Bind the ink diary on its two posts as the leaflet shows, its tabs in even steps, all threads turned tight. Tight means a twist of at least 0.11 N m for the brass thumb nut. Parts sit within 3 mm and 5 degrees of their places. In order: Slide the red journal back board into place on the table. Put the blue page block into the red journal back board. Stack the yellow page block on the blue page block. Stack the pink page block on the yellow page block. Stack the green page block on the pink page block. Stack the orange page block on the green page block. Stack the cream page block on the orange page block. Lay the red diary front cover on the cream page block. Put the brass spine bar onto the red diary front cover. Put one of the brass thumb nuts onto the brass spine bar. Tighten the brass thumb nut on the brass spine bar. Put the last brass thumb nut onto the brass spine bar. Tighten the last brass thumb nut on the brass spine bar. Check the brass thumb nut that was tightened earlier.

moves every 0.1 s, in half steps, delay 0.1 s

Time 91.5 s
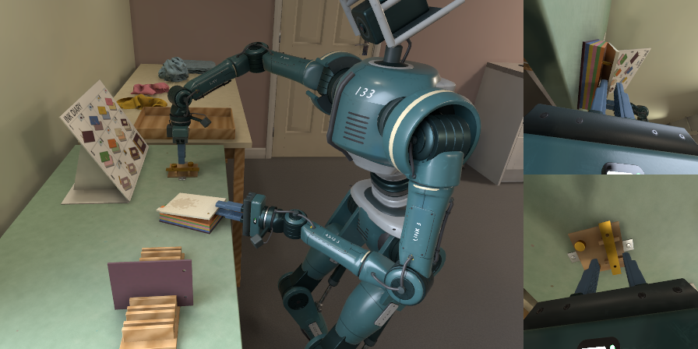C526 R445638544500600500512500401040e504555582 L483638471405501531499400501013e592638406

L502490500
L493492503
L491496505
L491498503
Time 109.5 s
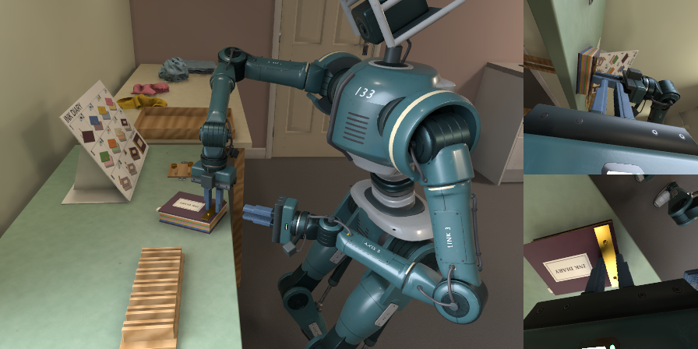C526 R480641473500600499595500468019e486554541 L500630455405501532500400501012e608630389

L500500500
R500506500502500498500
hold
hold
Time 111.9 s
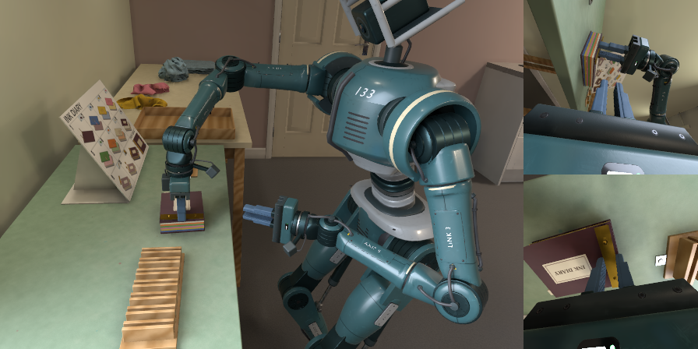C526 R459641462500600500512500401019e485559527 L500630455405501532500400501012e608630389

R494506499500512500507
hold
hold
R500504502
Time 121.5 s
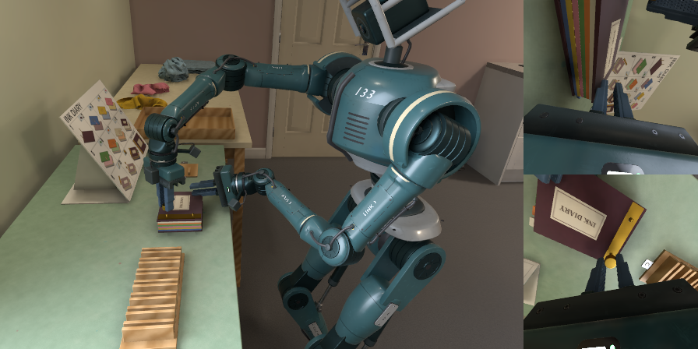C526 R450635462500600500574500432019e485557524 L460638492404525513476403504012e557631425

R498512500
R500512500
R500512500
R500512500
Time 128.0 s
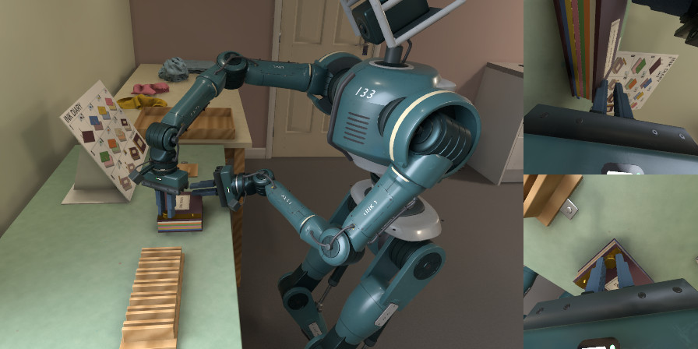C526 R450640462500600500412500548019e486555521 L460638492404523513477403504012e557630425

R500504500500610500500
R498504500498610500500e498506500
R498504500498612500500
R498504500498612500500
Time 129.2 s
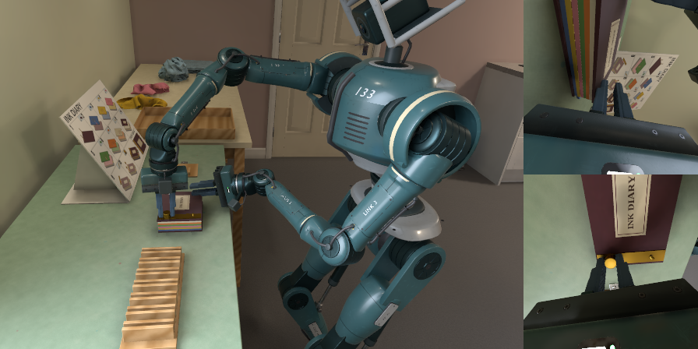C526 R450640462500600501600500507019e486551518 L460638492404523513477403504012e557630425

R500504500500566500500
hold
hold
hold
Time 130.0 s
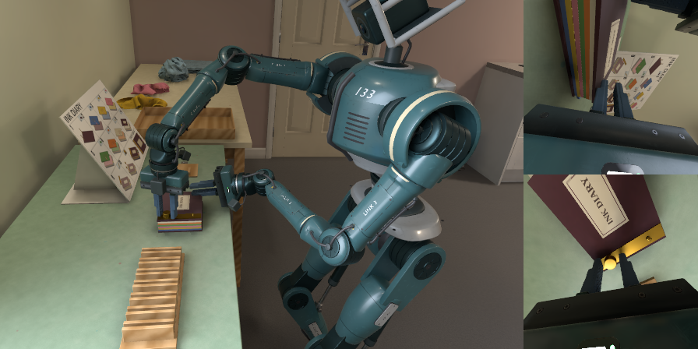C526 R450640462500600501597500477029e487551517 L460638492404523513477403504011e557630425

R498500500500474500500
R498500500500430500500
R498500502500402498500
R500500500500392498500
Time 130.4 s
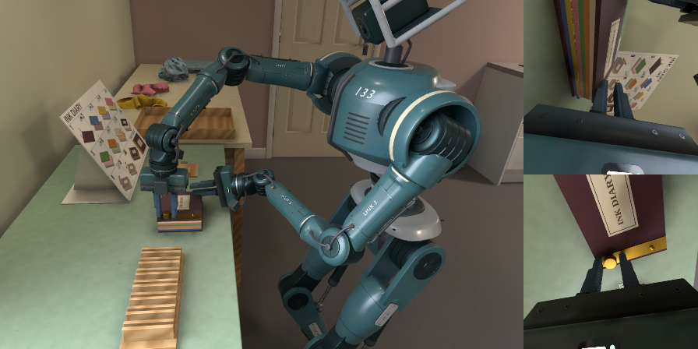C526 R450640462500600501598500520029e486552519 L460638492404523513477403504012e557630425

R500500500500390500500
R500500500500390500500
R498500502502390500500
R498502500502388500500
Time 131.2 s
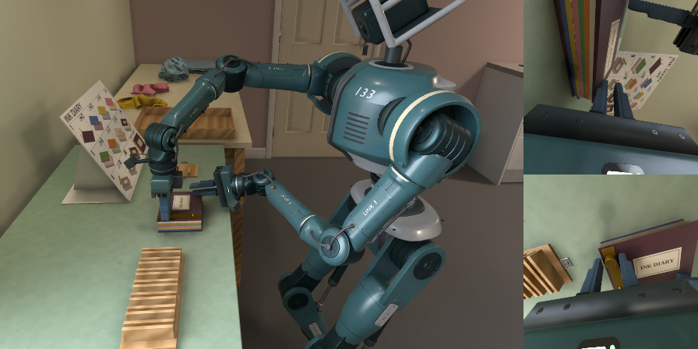C526 R450640462500600501482499598029e485557521 L460638492404523513477403504012e557630425

R498502500502390500500
R498500498500388498500e500502498 L500510498
R500500500500390498500
R500500502500390500500
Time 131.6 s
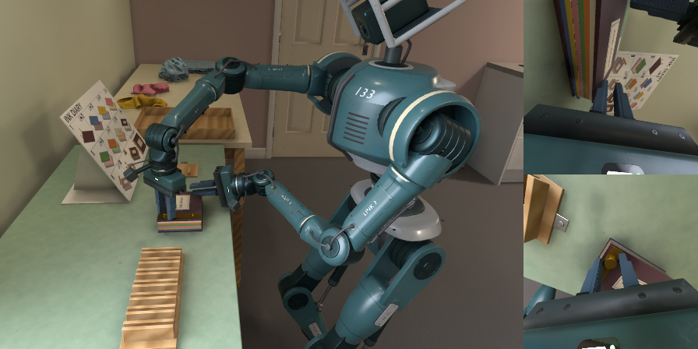C526 R450640462500600501411499545029e485558522 L460638492404523513477403504011e557631425

R500502502502390500500
R500502500502390498500
R500502498500388498500
R498500500500388498500
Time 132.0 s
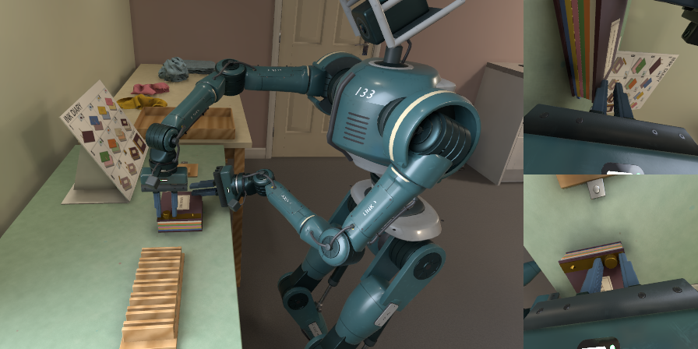C526 R450640462500600501407500464029e485560523 L460638492404523513477403504011e557631425

R498500500500390500500
R500502500500390500500
R500502500502388500500
R498500500502390498500e500500498
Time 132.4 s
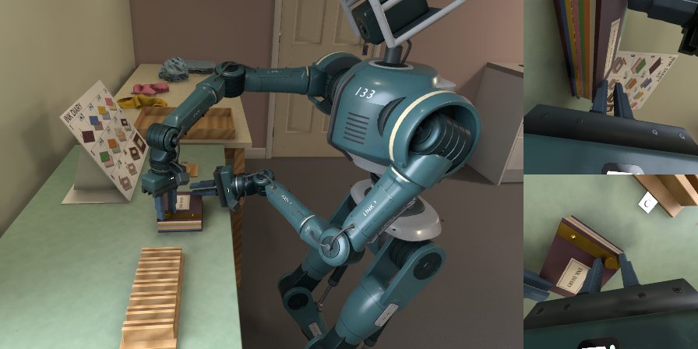C526 R450640462499600501463500407029e485562524 L460638492404523513477403504011e557631425

R498500500500390498500
R498500500500390500500
R500502502502388500500
R500502500502390498500
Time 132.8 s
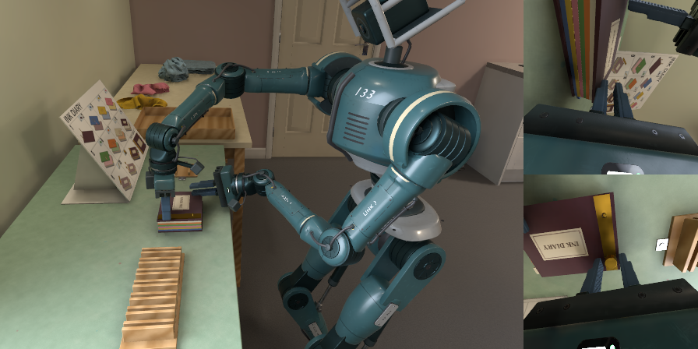C526 R450640462499600500533500406029e485563524 L460638492404523513477403504011e557631425

R500502500500414498500
R500500500500458500500
hold
R500500500500498500500
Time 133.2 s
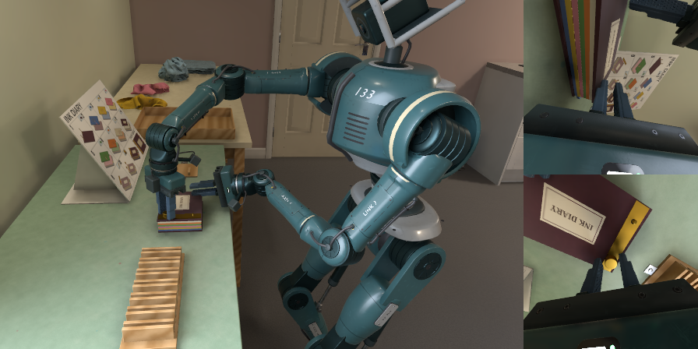C526 R450640462499600500574501433029e485564525 L460638492404523513477403504011e557631425

R500502500500500500484
hold
hold
hold
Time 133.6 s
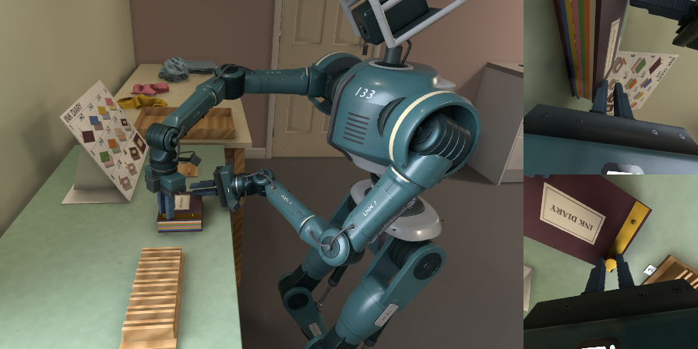C526 R450640462499600500574501433019e485564525 L460638492404523513477403504011e557631425

R498500500500524500500
R498500500500570500500
R498500500500602500490e501492496
R498500500498610500500
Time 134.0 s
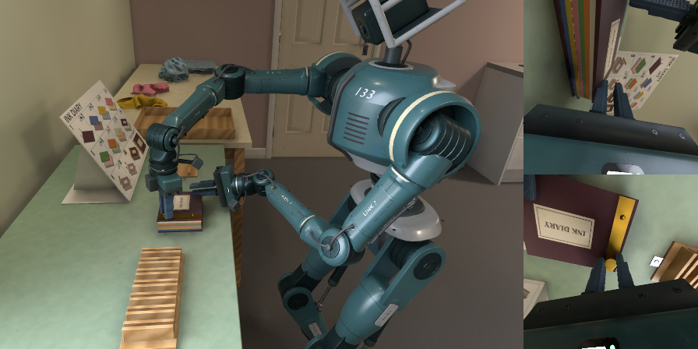C526 R450640462500600501539501408019e485563524 L460638493404523513477403504011e557631425

R498500500498610502500
R498500500500612502500
R498500502498614502500
R498500502498612502500e502490498
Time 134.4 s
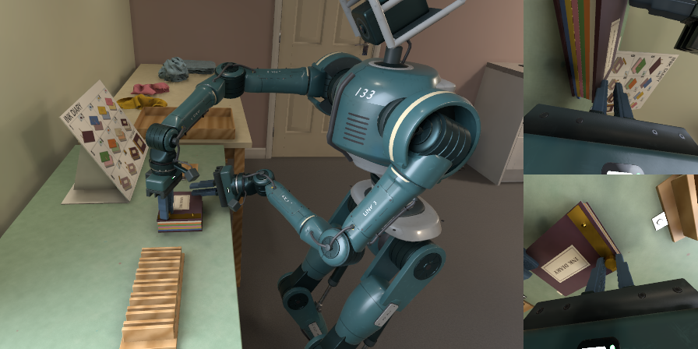C526 R450640462499600501458500409019e485562524 L460638493404523514477403504011e557631425

R498500502500612500500
R498500502500612500500
R500500502500612502500
R500500502500612502500
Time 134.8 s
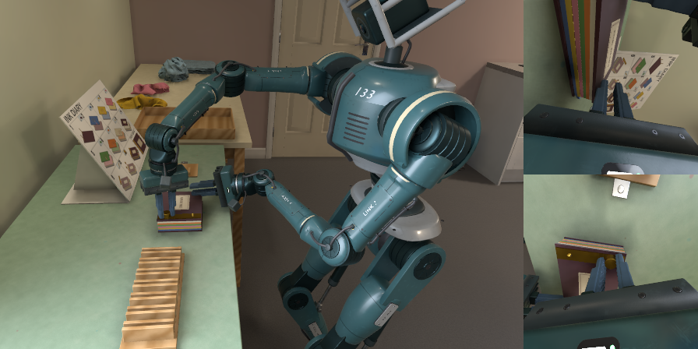C526 R450640462500600501405500470019e485561523 L460638493404523514477403504012e557631425

R500500500500612502500e502488498
R500500500500612502500
R500500500500612502500
R500500500500612502500
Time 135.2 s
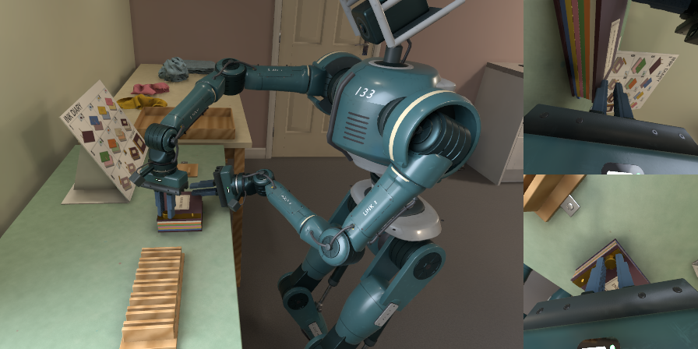C526 R450640462500600501414499551019e485559522 L460638493404523514477403504011e557630425

R502500500500612502500
R502500500500610502500e501486494
R502500500500610500500
R502500500500612500500
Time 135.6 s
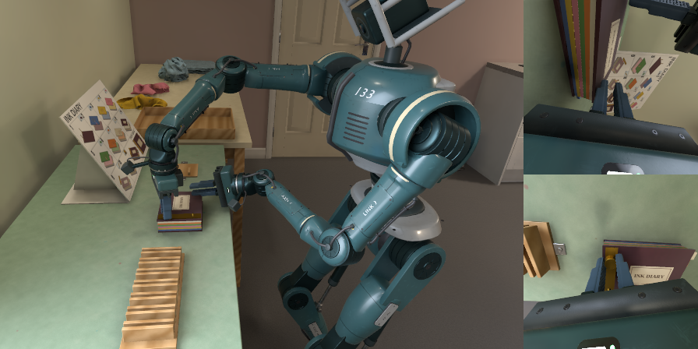C526 R450640462500600501480499598019e485557521 L460638493404523514477403504011e557631425

R500500500498612500500
R500500500498612500500
R500500500500612502500
R500500498500612502500
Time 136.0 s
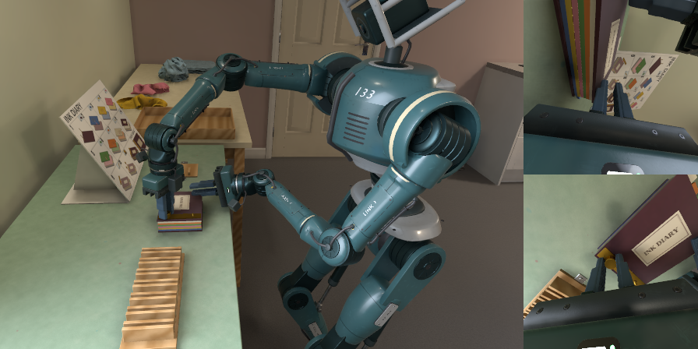C526 R450640462500600501559499580019e486555520 L460638493404523513477403504011e557631425

R500500498498610502500e503480492
R500500498498612502500
R500500498498612502500
R500500498498612500500
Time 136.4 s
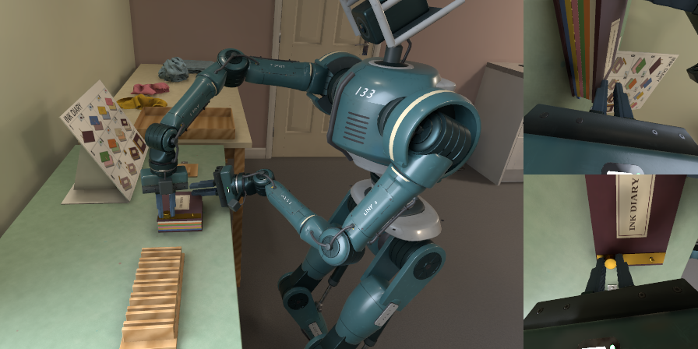C526 R450640462500600501598500521019e486553519 L460638493404523513477403504011e557630425

R500500498498588500500
R498500498500542500500
R498500498500510500500
hold
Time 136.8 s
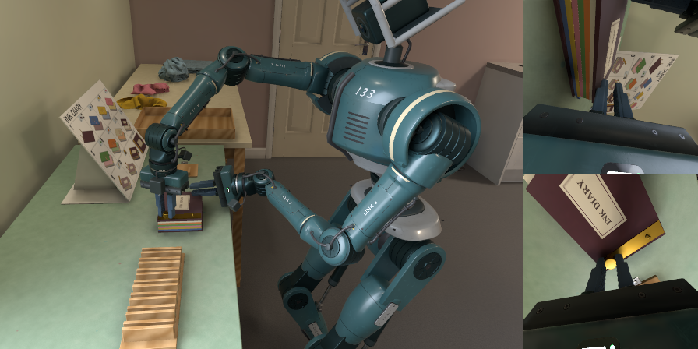C526 R450640462500600501596500471019e486551518 L460638493404523513477403504011e557630425

hold
R498500498500500502511
hold
hold
hold
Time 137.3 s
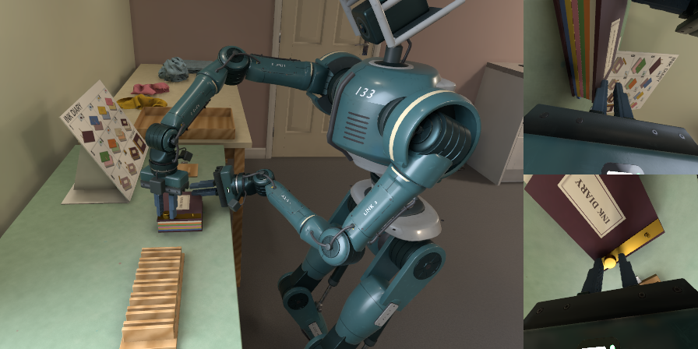C526 R450640462500600501596501471030e487551517 L460638493404523513477403504011e557630425

R500502502500474500500
R500502502500430498500
R500500500500400498500
R498500500500390498500
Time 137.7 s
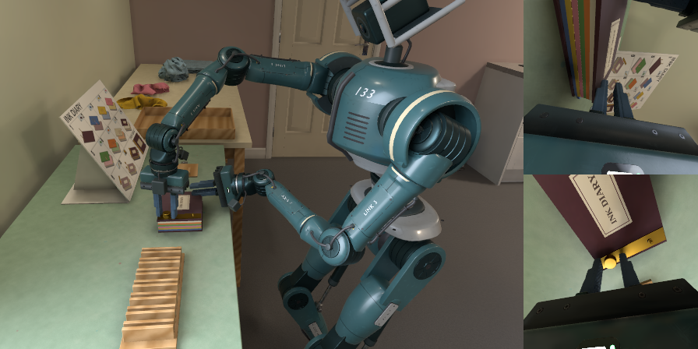C526 R450640462500600500600500494030e486552518 L460638493404523513477403504011e557630425

R500502500500388498500
R500502502500388500500
R500502502500388500500
R500500500500388498500
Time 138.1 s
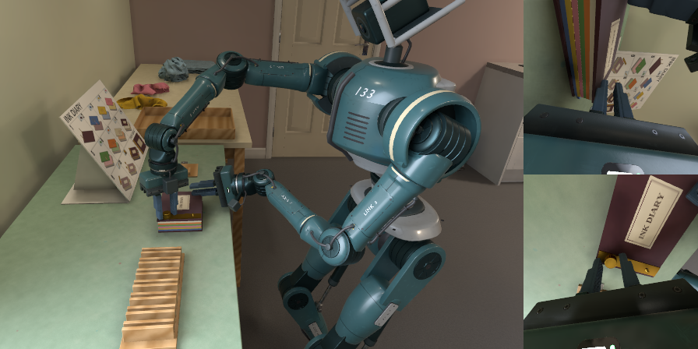C526 R450640462500600500564500577030e485555521 L460638493404523513477403504011e557630425

R498500500500388498500
R498502500500388500500
R500502500500388500500
R500500500500388500500e500502502
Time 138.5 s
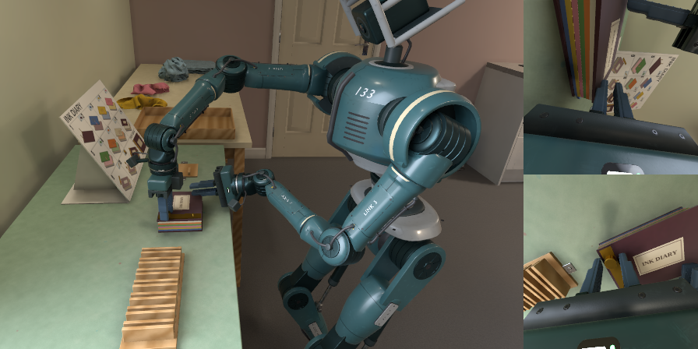C526 R450640462501600501486499599030e485558522 L460638493404523513477403504011e557630425

R500500502500388498500
R498500500500388498500
R498502500500388498500
R500502500500388500500
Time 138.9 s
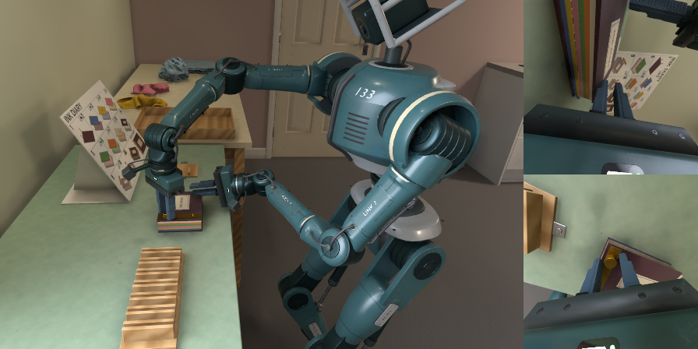C526 R450640462501600501424500564030e485559522 L460638493404523513477403504011e557631425

R500500500500388500500
R498500502500388500500
R500502500500388498500
R500502500500388498500
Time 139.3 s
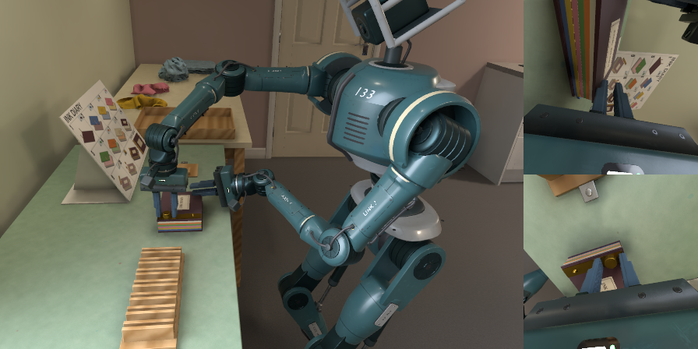C526 R450640462500600501401500487030e485561523 L460638493404523513477403504011e557631425

R498500500500388498500e500502502
R498500500500388500500
R498500500500388500500
R500502500500388498500
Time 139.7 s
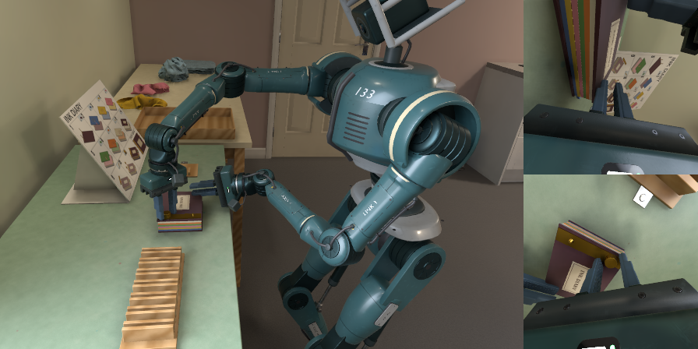C526 R450640462500600501452501412030e485562524 L460638493404523513477403504011e557631425

R500502500500388498500
R500500500500388500500
R498500502500388500500
R498502502500388498500e500500500
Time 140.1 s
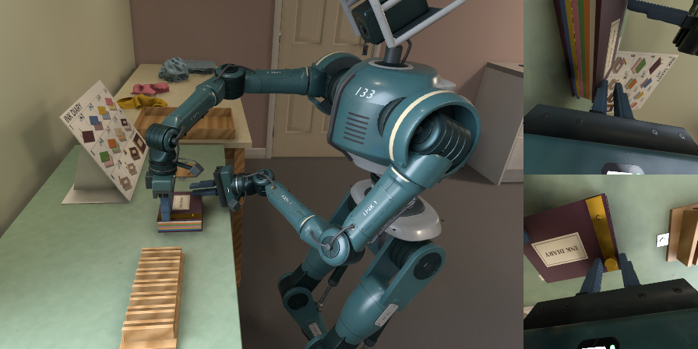C526 R450640462499600501533501406030e485564525 L460638493404523513477403504011e557631425

R500502500500414500500
R500500498500458500500
hold
hold
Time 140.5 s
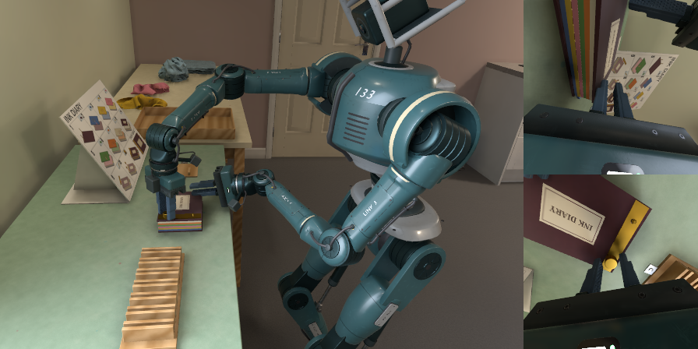C526 R450640462500600500574500433030e485563524 L460638493404523513477403504011e557631425

R500500500500500500483
hold
hold
hold
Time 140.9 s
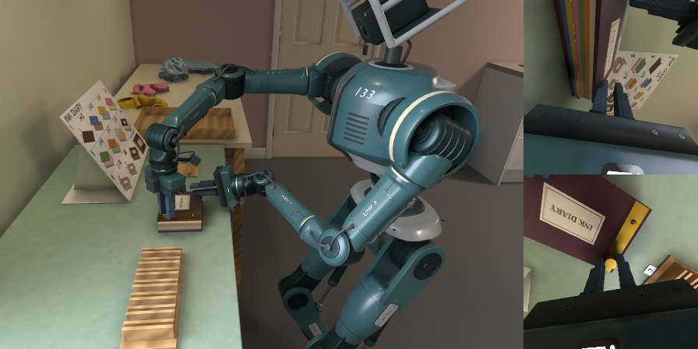C526 R450640462500600500574500433020e485563524 L460638493404523513477403504011e557631425

hold
hold
R498502500500524500490
R498502500500570500500
R498502500500600500500
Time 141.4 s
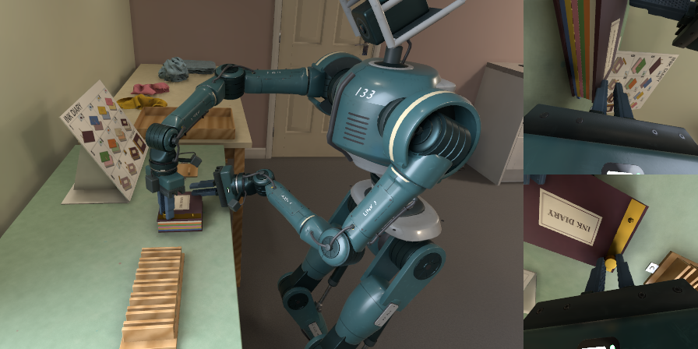C526 R450640462500600501556500417019e485563524 L460638493404523513477403504011e557631425

R498502500500610502500
R498502502500612502500
R498502502500612500500
R498502502500612500500e499490494
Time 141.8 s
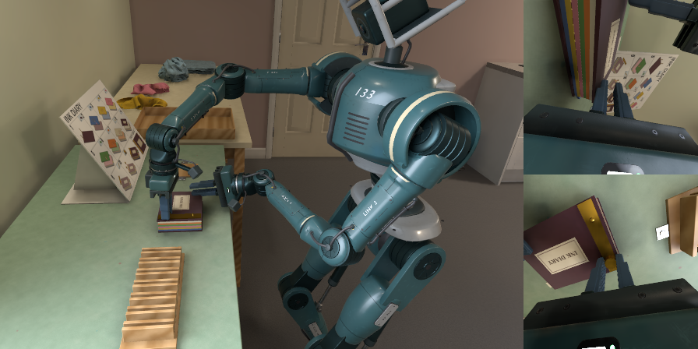C526 R450640462500600501488501401019e485563524 L460638493404523514477403504011e557631425

R498502502500612500500
R498502502500612502500
R498502502500612502500
R500502502500612500500
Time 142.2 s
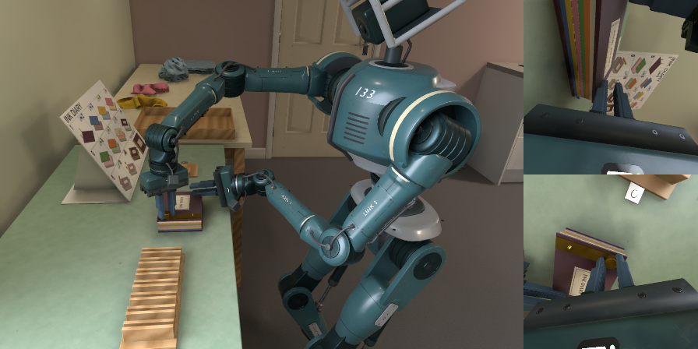C526 R450640462500600501413501451019e485561523 L460638493404523514477403504011e557630425

R500502502500612500500
R500502502500612502500
R500502502502612502500
R500502502500612500500e501486494
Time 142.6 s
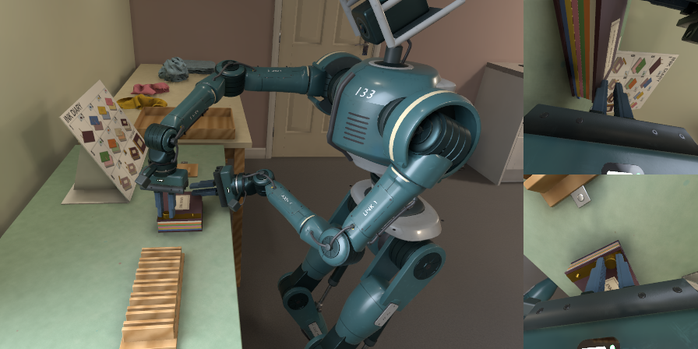C526 R450640462501600501405500532019e485560522 L460638493404523514477403504011e557630425

R500500502500612500500
R500500502500612500500
R500500500500612500500
R500500500500612500500
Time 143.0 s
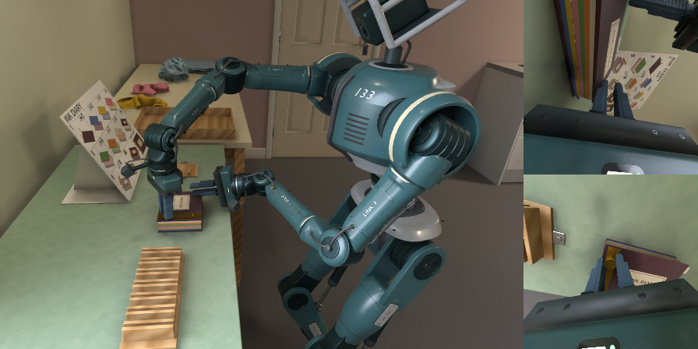C526 R450640462501600500460500592019e485558522 L460638493404523514477403504011e557631425

R500500500500612500500
R500500500502612500500
R500500500502612502500
R500500500500612502500
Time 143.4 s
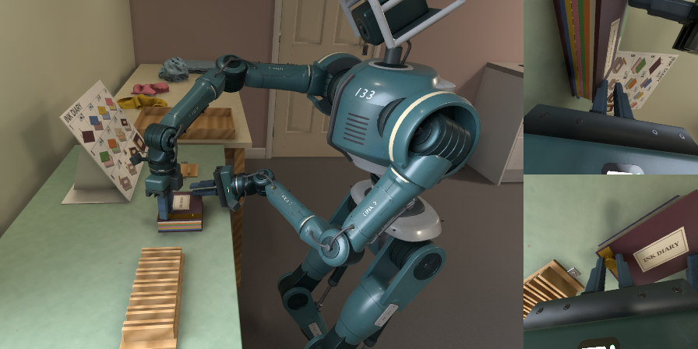C526 R450640462501600500531499595019e485557521 L460638493404523513477403504011e557631425

R500500500500612500500
R500500498500612500500
R500500498500612500500e504484490
R500500498500612502500
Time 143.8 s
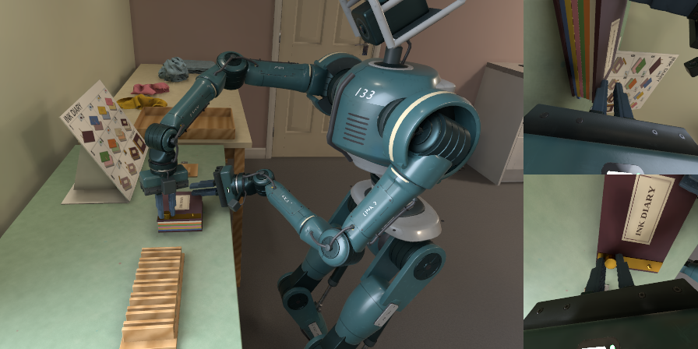C526 R450640462501600501595499531019e486554519 L460638493404523513477403504012e557631425

R500500498500612502500
R500500498498588502500
R498500498498544502500
R498500498500512500500
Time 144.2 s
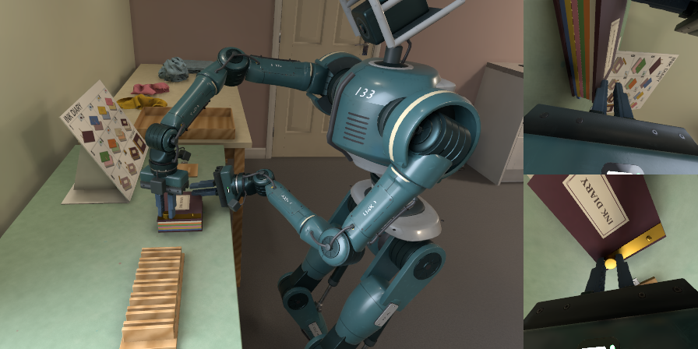C526 R450640462500600500596500472019e486551518 L460638493404523513477403504011e557631425

hold
hold
R498500498500498500510
hold
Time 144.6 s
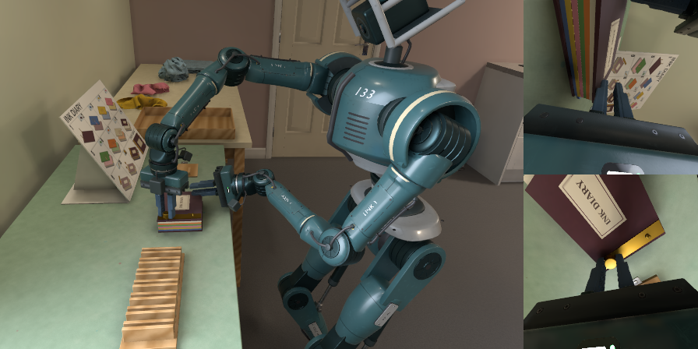C526 R450640462500600501596500471020e486552518 L460638493404523513477403504011e557631425

hold
R500502502500500500500
R500502502500476500500
R500502502500430500500
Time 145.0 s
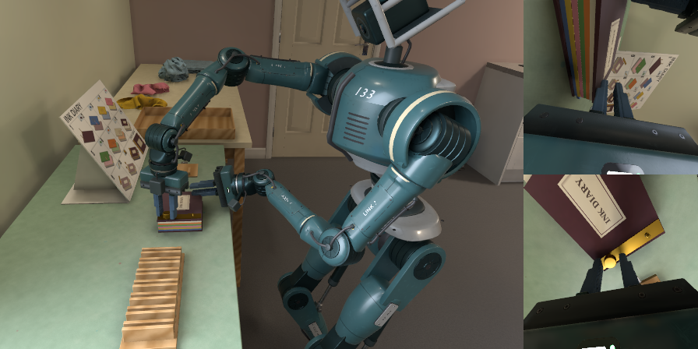C526 R450640462500600501597500478029e486552518 L460638492404523513477403504011e557631425

R500502502500398500500
R498500500500390500500
R498500500500390500500
R498500502502388500500
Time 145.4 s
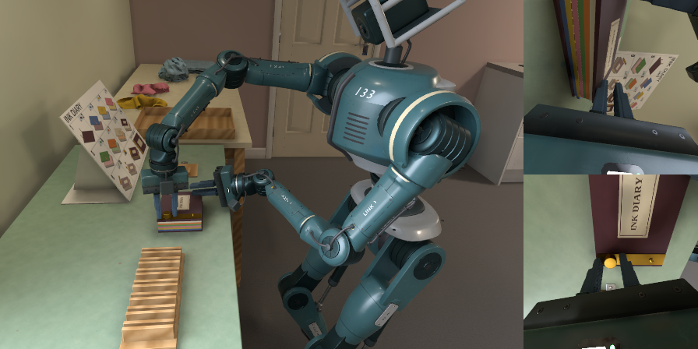C526 R450640462500600500590500544029e486554520 L460638492404523513477403504011e557631425

R500502500502388498500
R500502500500388498500
R500500500500388500500e499502504
R500500500500388500500
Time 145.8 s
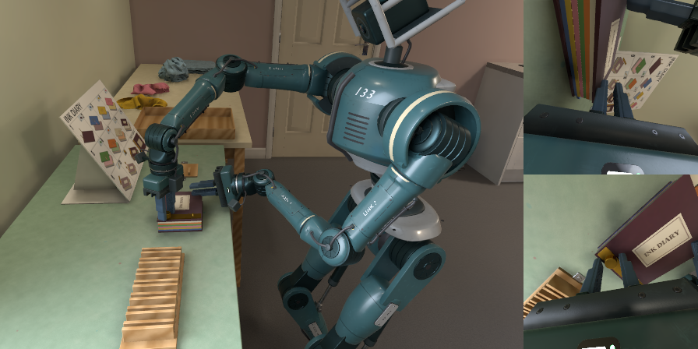C526 R450640462500600500527500596029e485557521 L460638492404523513477403504011e557631425

R498500500500388500500
R498502502500388500500
R498500500500388500500
R500502500502388500500
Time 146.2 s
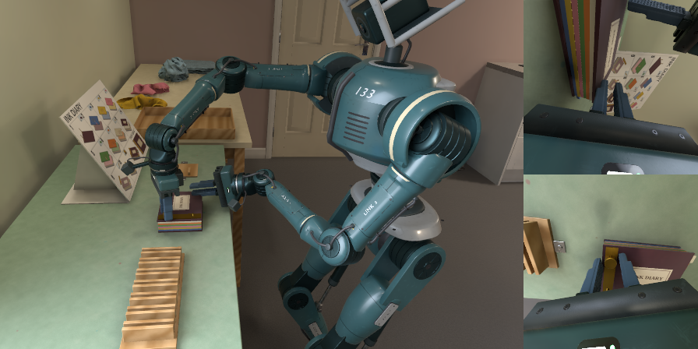C526 R450640462500600500438500579029e485559522 L460638492404523513477403504011e557630425

R500502500502388500500
R500502500500388498500
R498500500500388498500
R498500502500388500500
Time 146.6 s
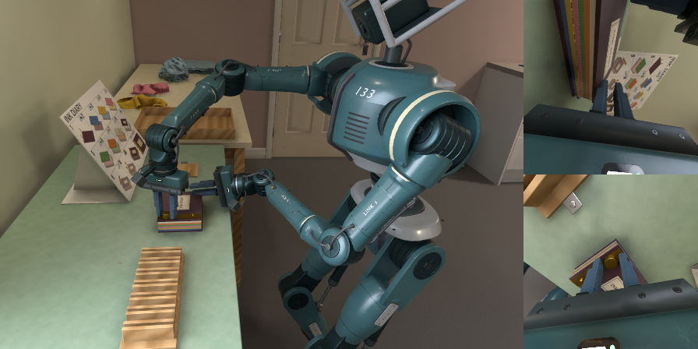C526 R450640462500600501402500518029e485560523 L460638492404523513477403504011e557630425

R500500500500388500500
R500502500502388500500e500502502
R498502500502388500500
R498500500500388498500
